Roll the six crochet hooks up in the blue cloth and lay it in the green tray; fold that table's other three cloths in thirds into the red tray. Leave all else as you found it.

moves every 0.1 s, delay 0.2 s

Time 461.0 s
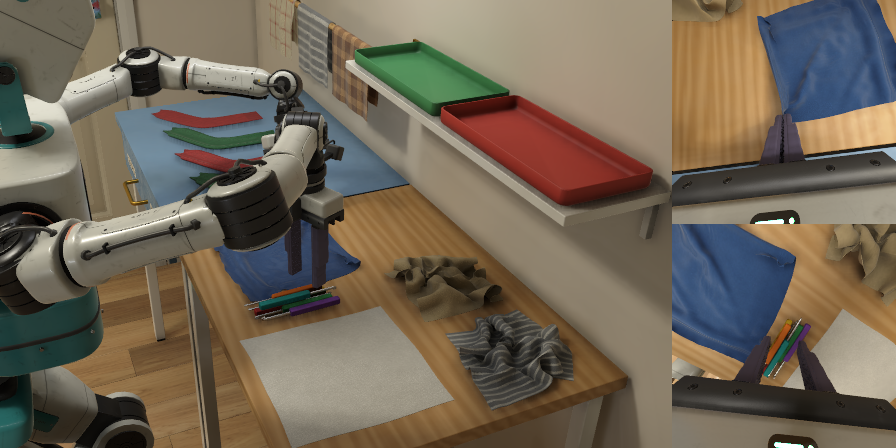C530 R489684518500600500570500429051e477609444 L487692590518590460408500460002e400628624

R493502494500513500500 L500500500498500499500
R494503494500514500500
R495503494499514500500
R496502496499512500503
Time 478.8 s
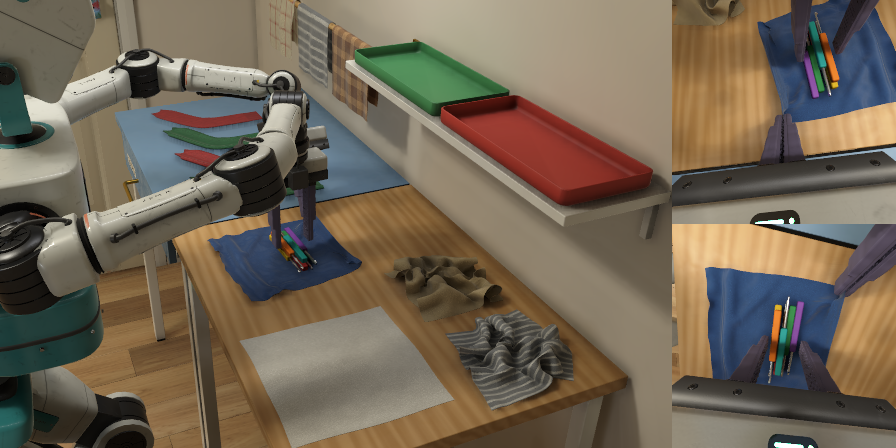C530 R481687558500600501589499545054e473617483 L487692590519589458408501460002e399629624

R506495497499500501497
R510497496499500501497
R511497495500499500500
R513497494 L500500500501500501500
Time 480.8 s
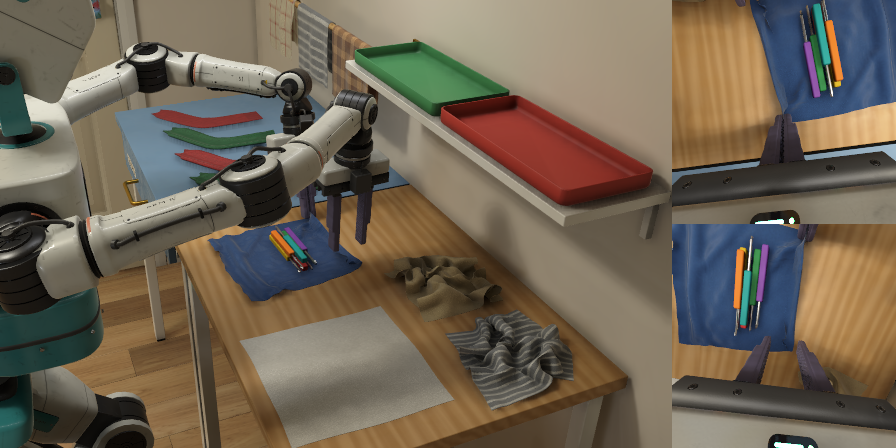C530 R508685548496600505588501548045e475621479 L487693590510597478408500460002e407623618

L500499500
R500500500
hold
R501500500500500500496
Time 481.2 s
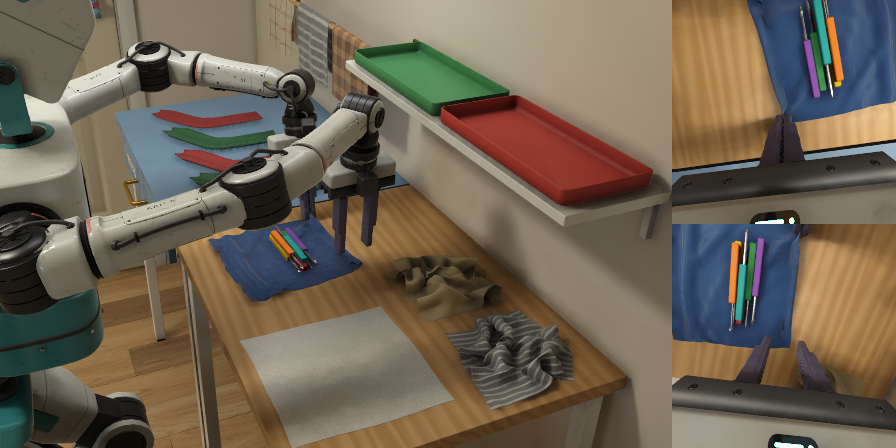C530 R509685548496600505588501548045e475621479 L487693590508598481408500460002e408622617

R501502500499499500500
R500505501498498499494
R500507501498498498500
R500508501498499498500
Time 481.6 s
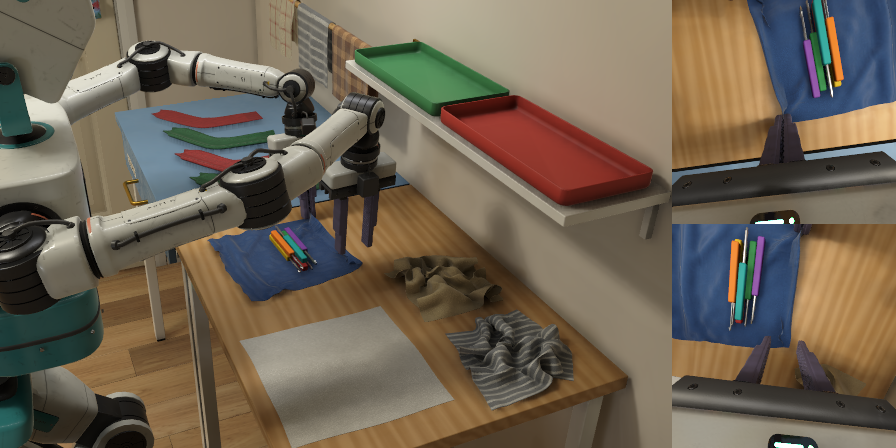C530 R510686548497600504587501549045e475622480 L487693590508598481408500460002e408622617

R501509501498499499497
R501509501498499499500
R500509501
R500509500
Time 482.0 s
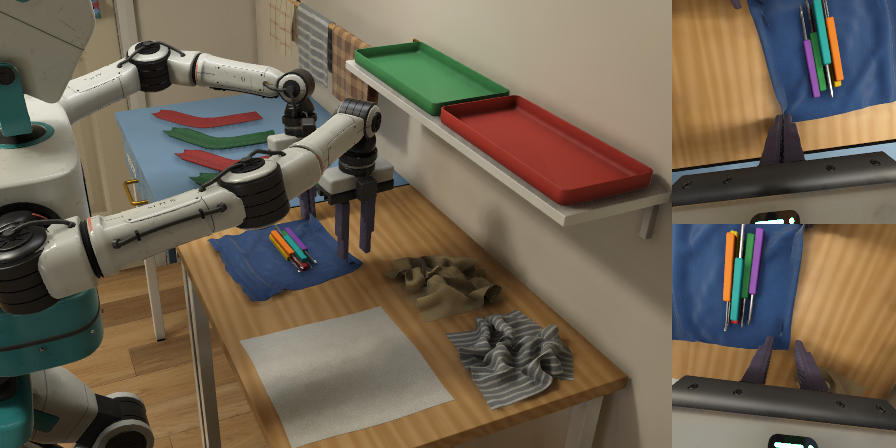C530 R510690548499600501586500551036e474623482 L487693590508598481408500460002e408622617

R500508500
R500506500
R500503500
R500501500
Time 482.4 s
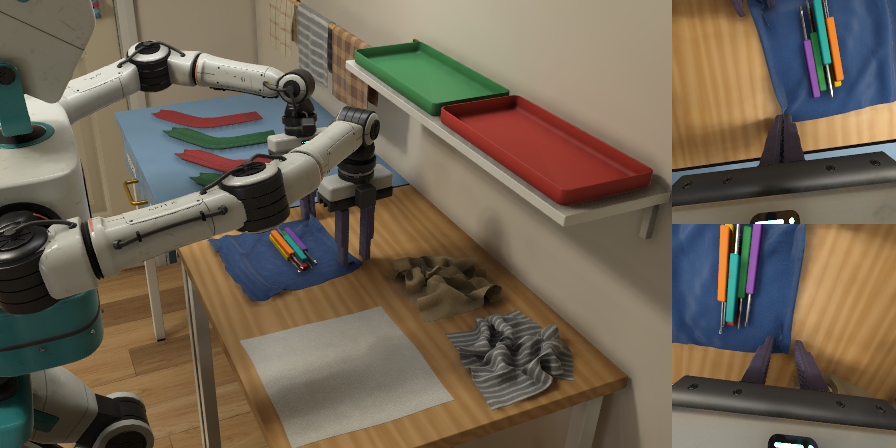C530 R510693549499600501586500551036e475625482 L487693590508598481408500460002e408622617

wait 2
R500501500
R500503500
R500504500
R500503500
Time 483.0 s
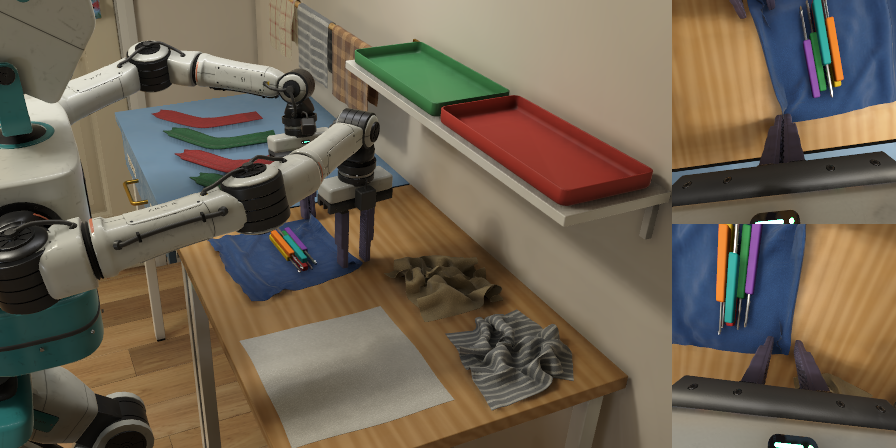C530 R510694549499600501586500551036e475625482 L487693590508598481408500460002e408622617

R500504500
hold
R499504500500499500496
R499504499
R498504499500500500492
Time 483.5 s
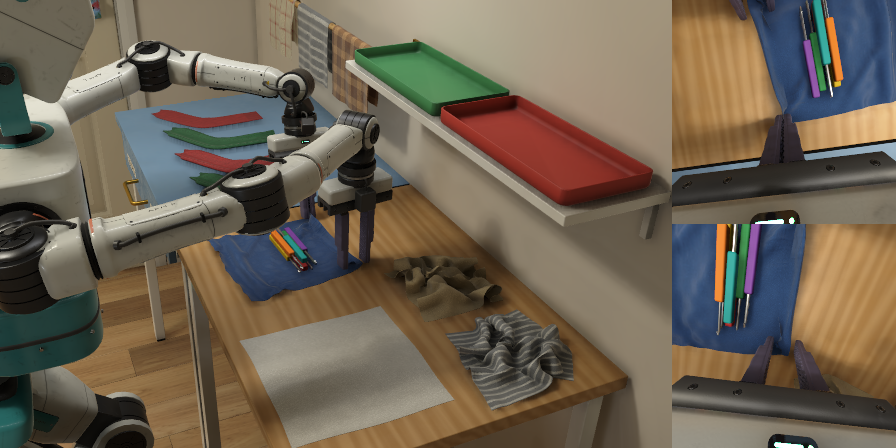C530 R510694549499600500586500551036e475625482 L487693590508598481408500460002e408622617

R498504499
R498504499500500500492
R499504499
R499504499500500500496
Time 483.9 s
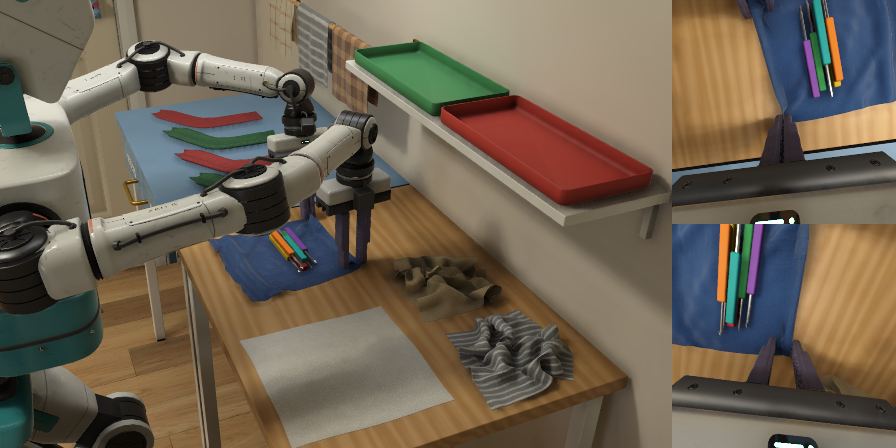C530 R509694548500600500586500551024e475625481 L487693590508598481408500460002e408622617

R498504499
R498504499500500500496
R498505498
R498505498500500500496
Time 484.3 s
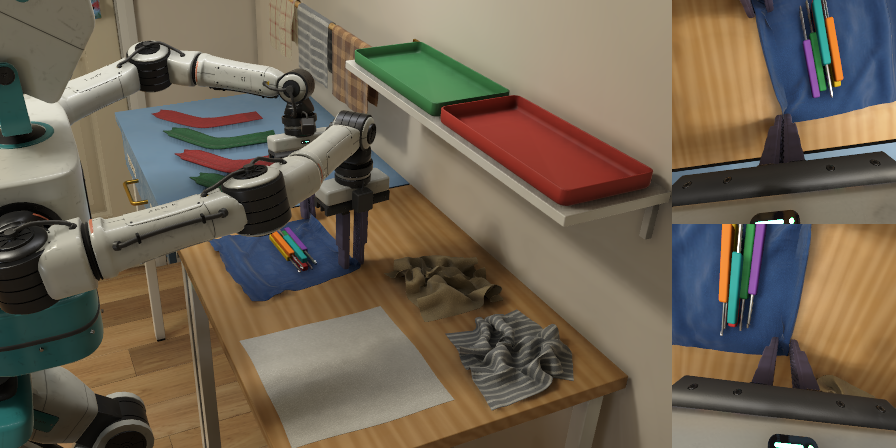C530 R508694548500600500586500551016e475625480 L487693590508598481408500460002e408622617

hold
R498504499500500500497
hold
R498504499500500501497
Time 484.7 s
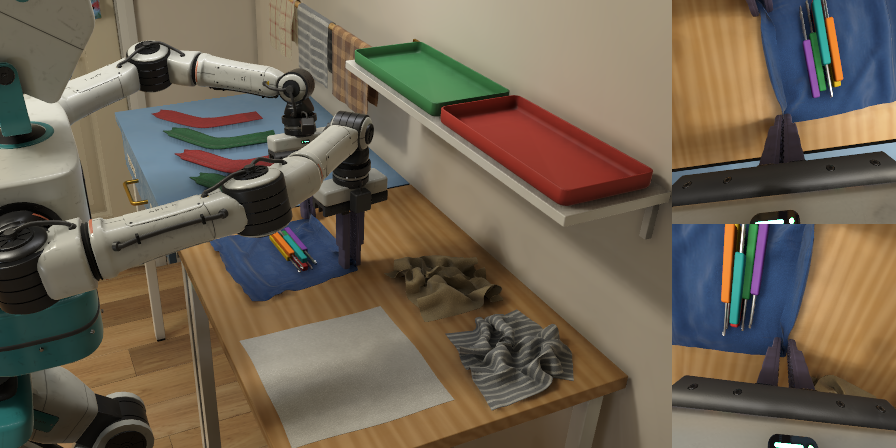C530 R508694547500600500586500551008e476625479 L487693590508598481408500460002e408622617

R498505498
R498505498
R497504498
hold
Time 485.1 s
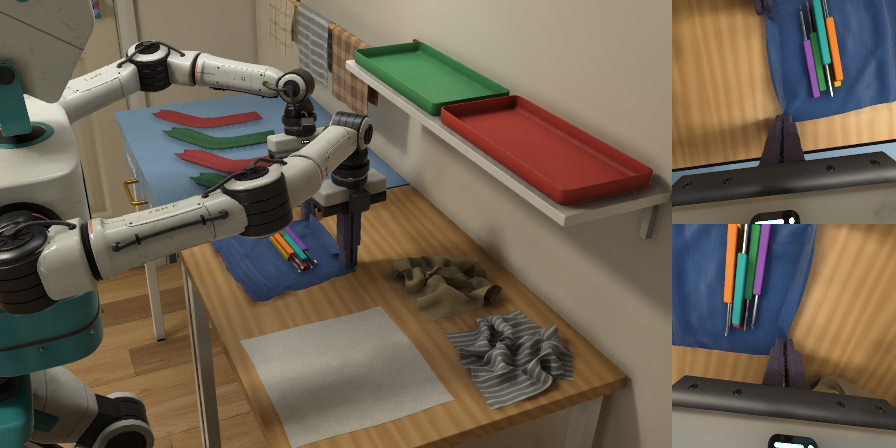C530 R507694547500600500586500551003e476624479 L487693590508598481408500460002e408622617

R499505499
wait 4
R499503499502501501500 L500501500500500500506
R499502499504502502500 L500501500500500500512
R500501499504503502500
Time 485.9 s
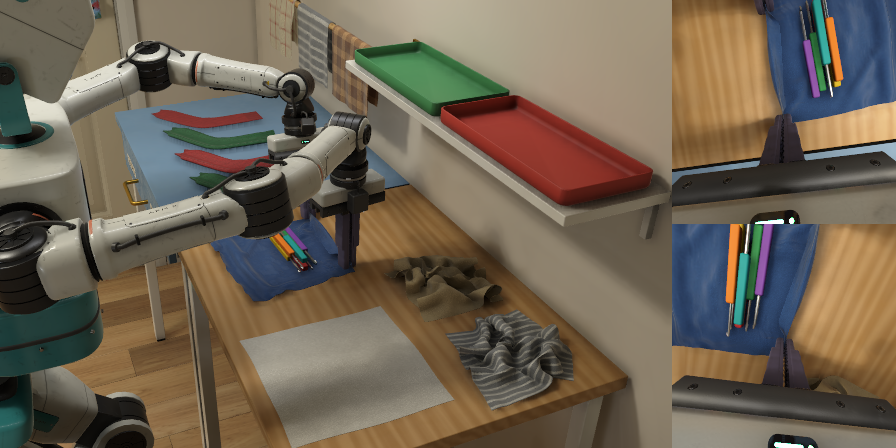C530 R507694547500600500586500551003e477624477 L487693590508598481408500460002e408622617

R500500499504503502500 L501500500500499500520
R500500500506502503500
R500500500508501504500
R500500499509501505500 L500496500
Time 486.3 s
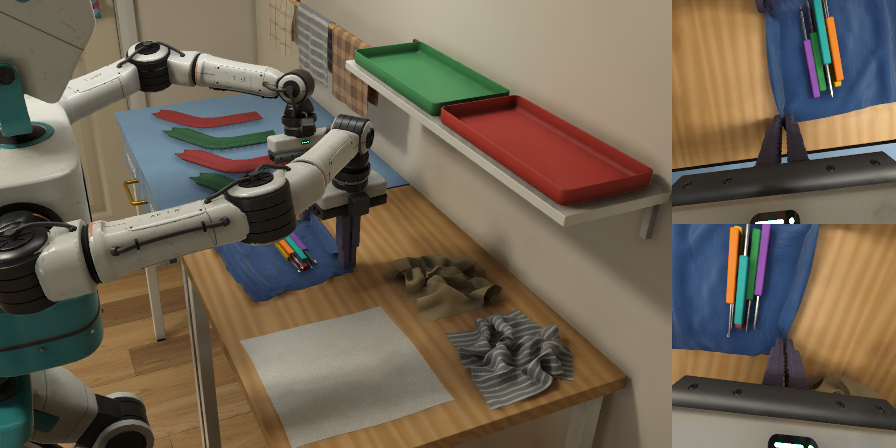C530 R507694547497600507588499548003e478625472 L487693590508598481409500459022e408622617

R500500499509501505500 L499491501501500501500
R500500499509501504500 L499488501
R500500500509501504500 L499487501501500501500
R500501500509501504500 L500487501502500501500e500489496
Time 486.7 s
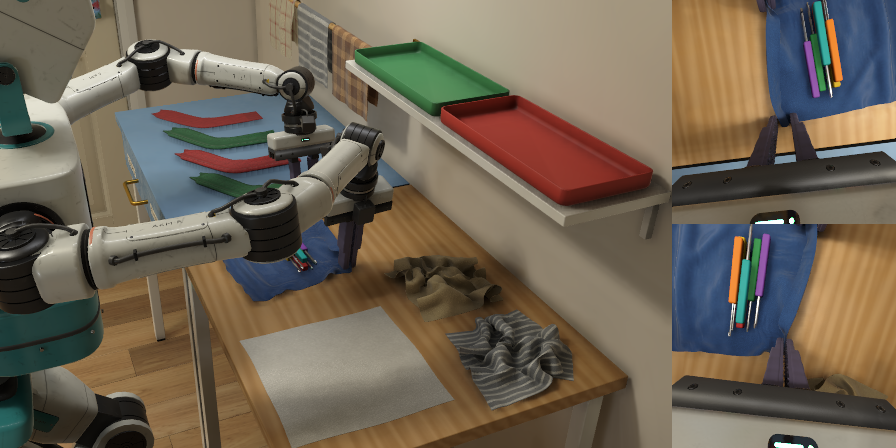C530 R507693546491597520588499547003e481628464 L487690590508598482409500459022e408621616

R501501499509500504500 L499489500
R501501499509500504500 L497495498502500501500
R501502500509501504500 L495500497503499501500
R500502500509501504500 L493501495504499502500
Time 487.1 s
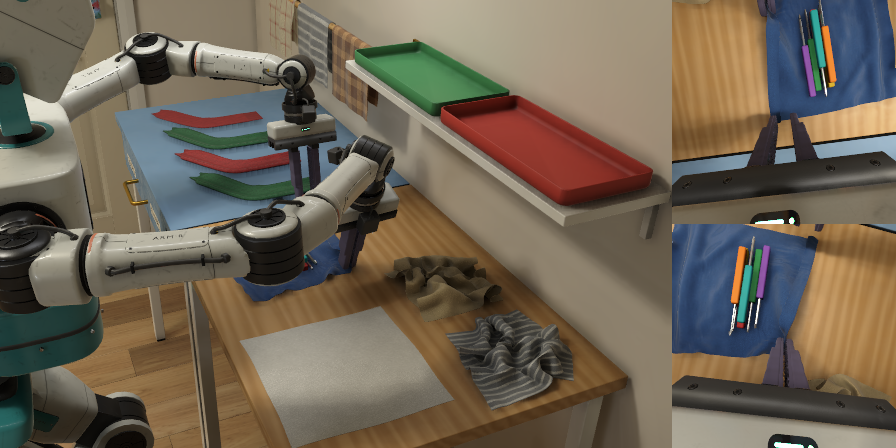C530 R507693546485593534589498546003e482631456 L486685590507598484409500459022e408617615

R500501499508501504500 L491501493504499502497
R500502499505500503500 L490502492503499502500
R500502500 L490502492503499502500
L489502492503499502500
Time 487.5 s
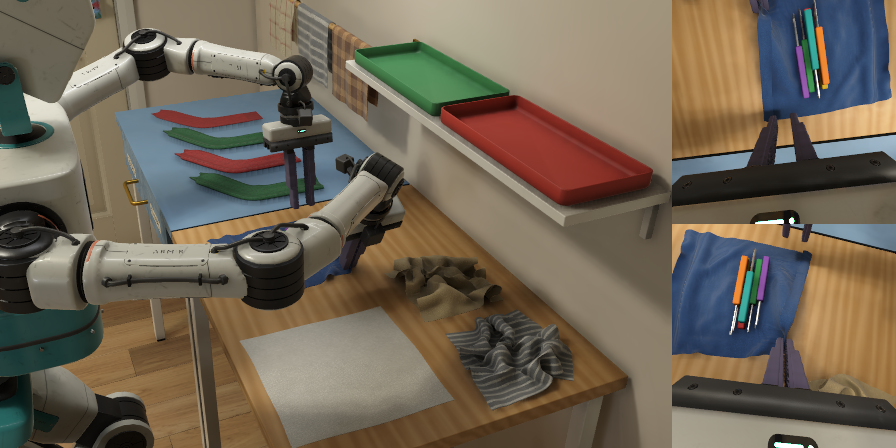C530 R507693546480587545590497544003e482635450 L483686588505599490409500458022e408615615

L489501491503499501500
L490501492503499501500
L491501493504499502500
L492501494504499502500
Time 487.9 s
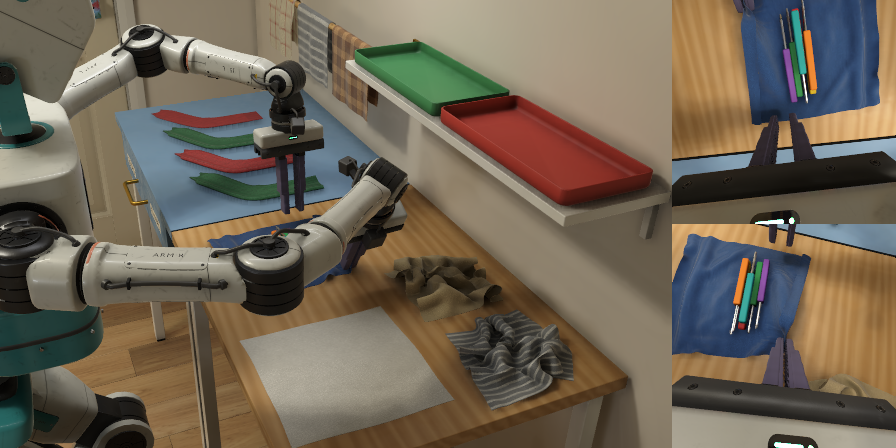C530 R507693546480586546590498544003e482635450 L478686584503600495410500456019e407613615

L494501495503499502500
hold
hold
hold
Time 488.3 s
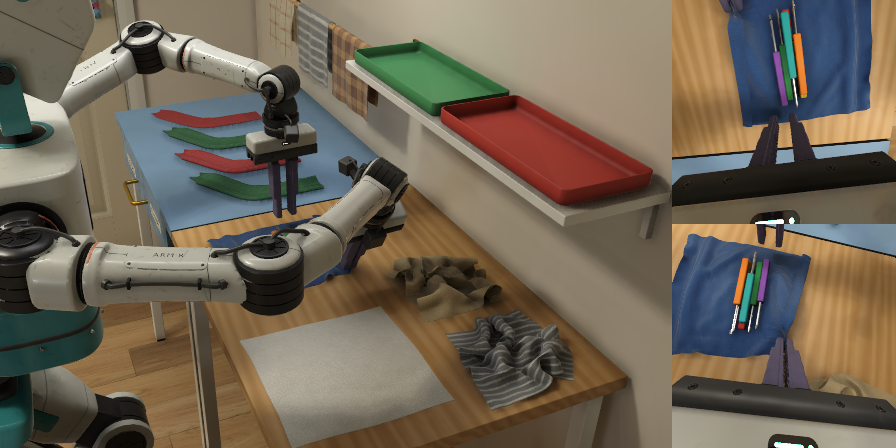C530 R507693546480586546590498544003e482635451 L475687581500600500411500455019e408612614

L500503499500500500497
R500501500 L500505498
R500500500 L500507498500499500500
L500508498
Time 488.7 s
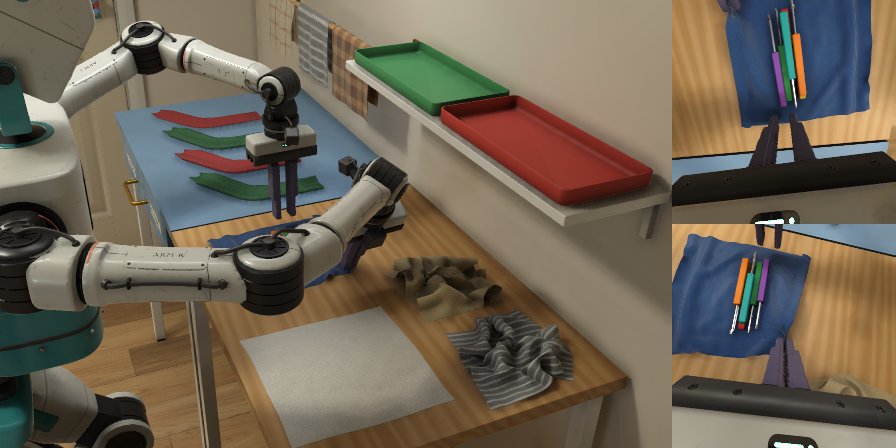C530 R507693546480587546590498544003e482635451 L475688581500600500411500455016e408612614

R501499501 L499508498
R501498501 L499508498
L500507499
L500506500500500500497
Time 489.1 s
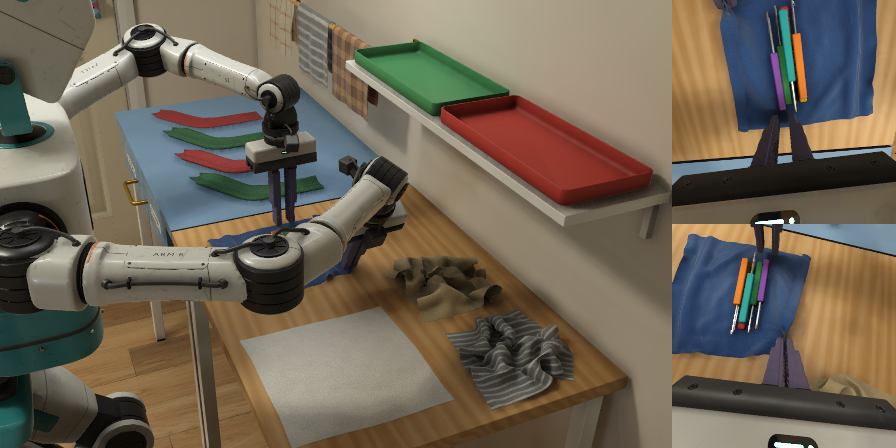C530 R507692546480587546590498544003e482635451 L475691580500600500411500454016e408613614

L500504500501500500497
L501503500
R500500500 L501502499500500500500
L501501497
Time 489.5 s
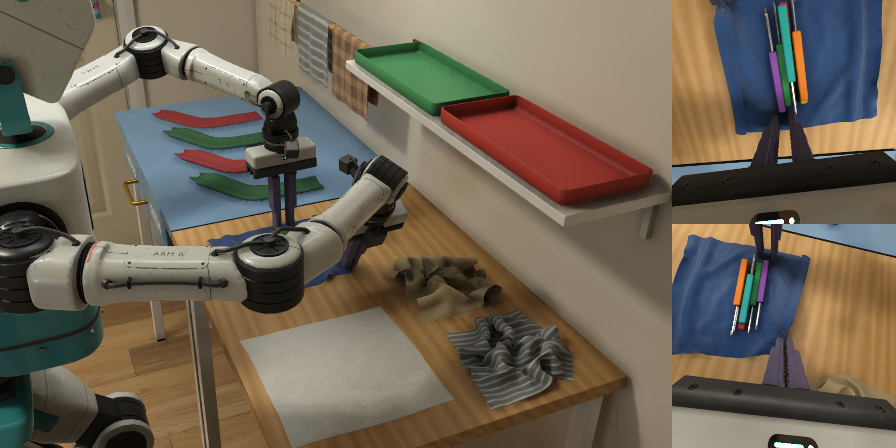C530 R507692546480587546590498544003e482635451 L475693580500600501411500454013e409614613

L502500496
L503500495
L502500496
L501500497
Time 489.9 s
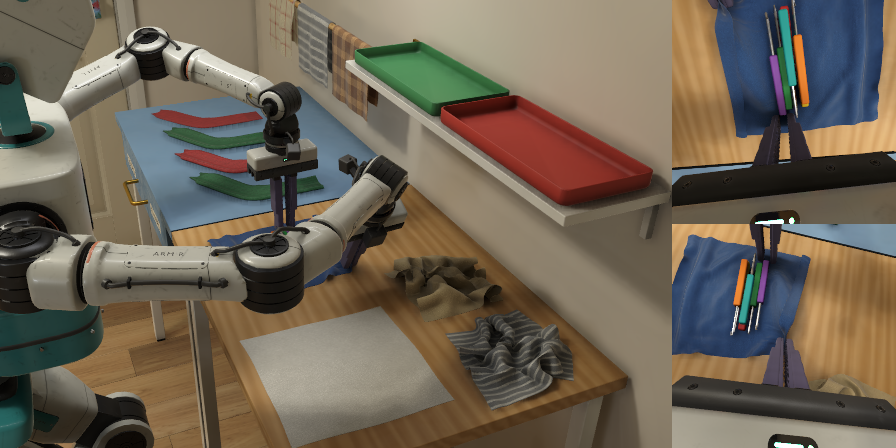C530 R507692546480587546590498544003e482635451 L476693578500600500411500454013e410614612

L501500498
hold
hold
hold
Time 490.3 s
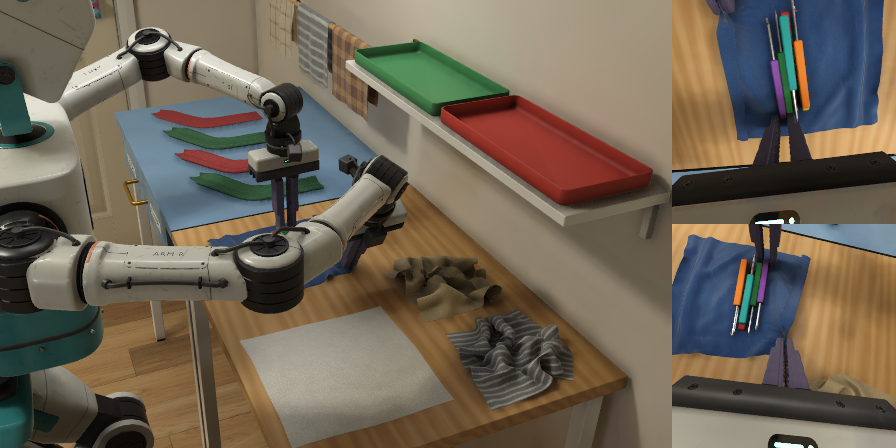C530 R507692546480587546590498544003e482635451 L476693578500600500411500454013e411614612

L500500500500500500496
hold
hold
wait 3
L500500500500500500494
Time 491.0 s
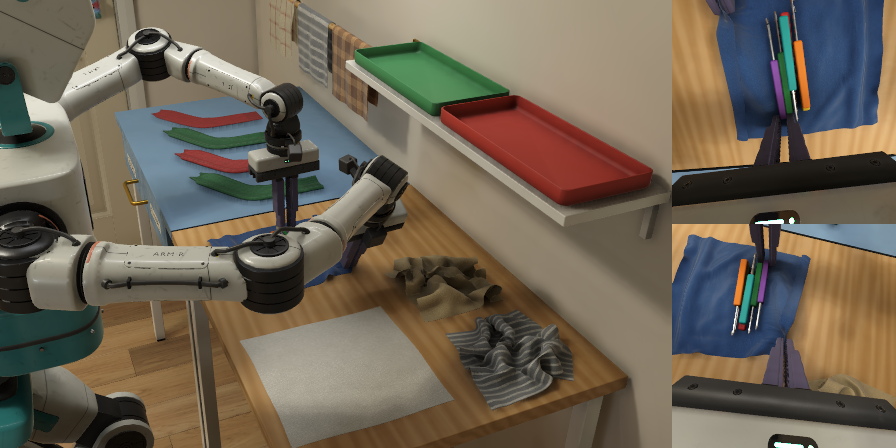C530 R507692546480587546590498544003e482635451 L476693578500600500411500454011e411614612

L500500500500500500495
L500500500500500500495
hold
hold
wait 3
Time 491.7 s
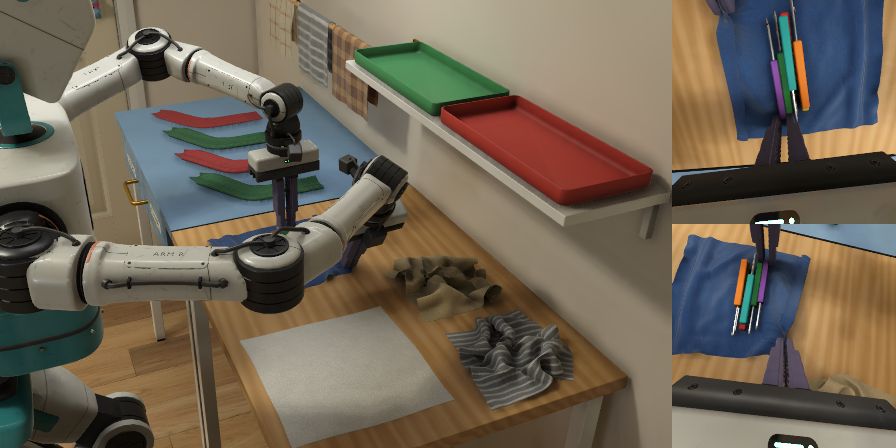C530 R507692546480587546590498544003e482635451 L476693578500600500411500454010e411614612

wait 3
L500499501
L500498501
L499497501
L499496502
L498496504
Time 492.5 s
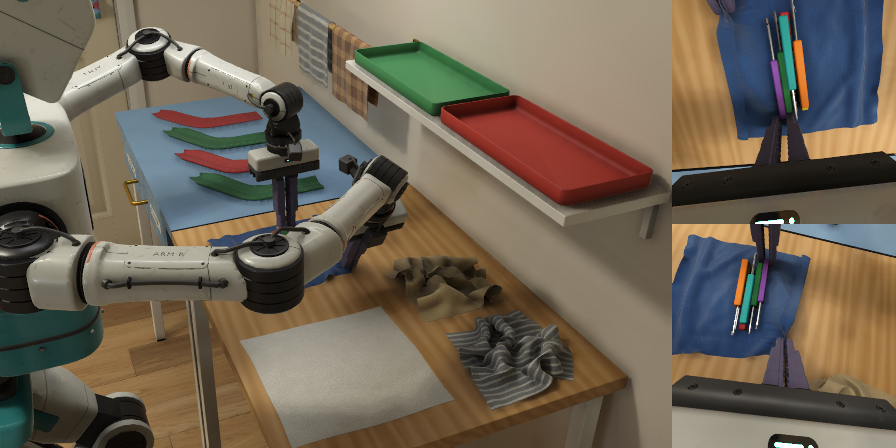C530 R507692546480587546590498544003e482635451 L476693578500600500411500454010e410614612

L498496505
L498496504
L498497504
L498497503
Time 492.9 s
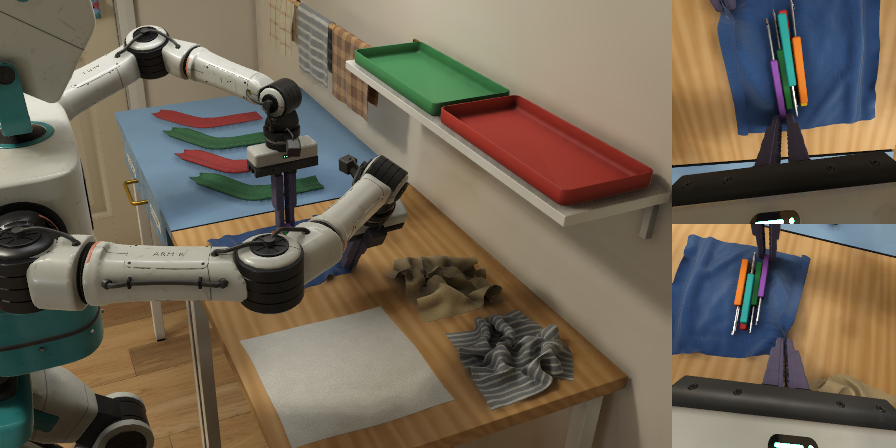C530 R507692546480587546590498544003e482635451 L476691580500600500411500454010e409613613

L498498501
L497500499
L496500498
L496500498
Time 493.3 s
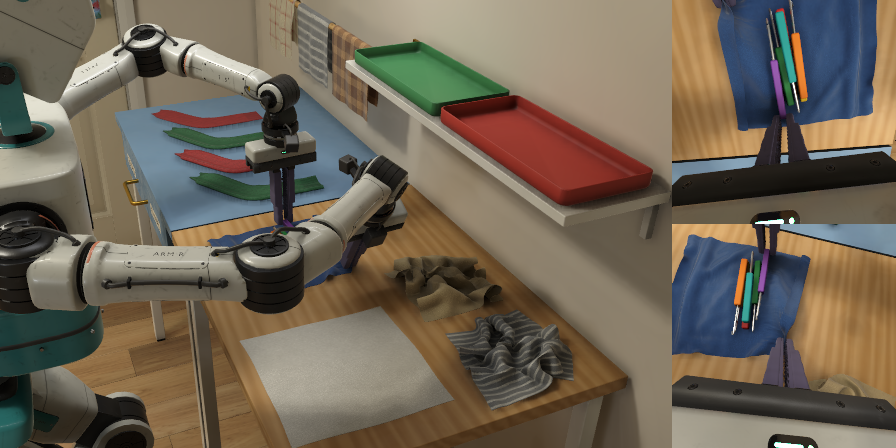C530 R507692546480587546590498544003e482635451 L475690580500600500411500454010e408613614

L496500498
L497500499
hold
hold
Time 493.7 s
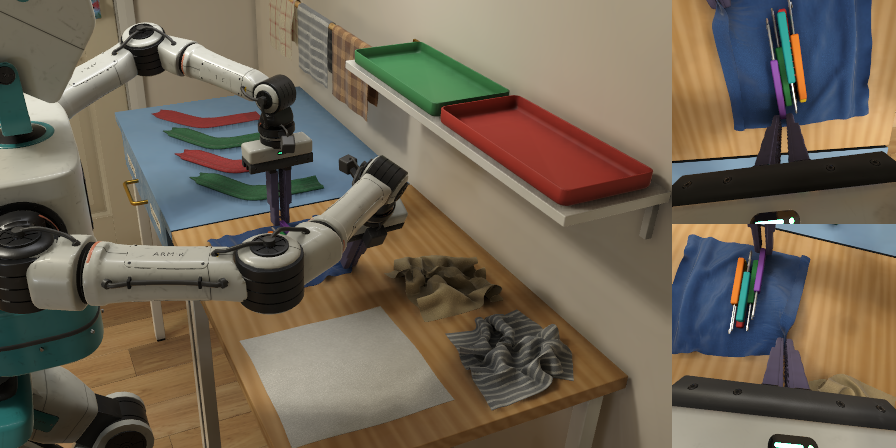C530 R507692546480587546590498544003e482635451 L473690580500600500411500454010e407613615

L500499500
L500498500500499500500e499496499
L499498501e499495499
L499498501500499500500
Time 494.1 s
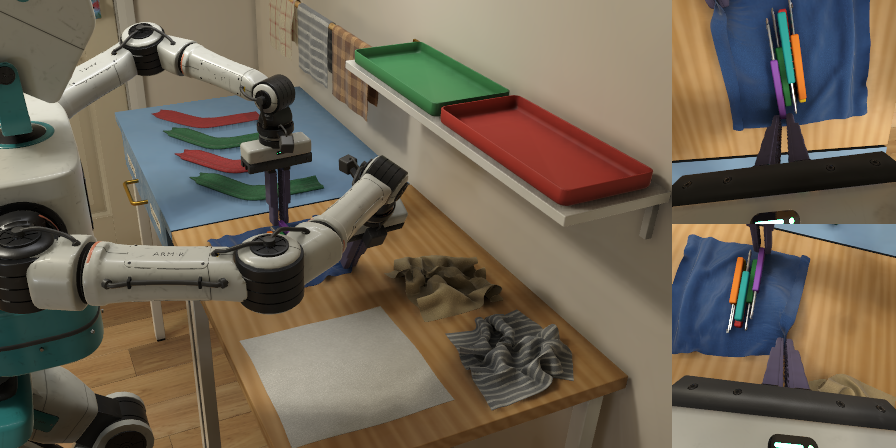C530 R507692546480587546590498544003e482635451 L473690580500600500411500454010e407612614

L498498501
L496499499500499500500
L495500498
L495500498500499500500
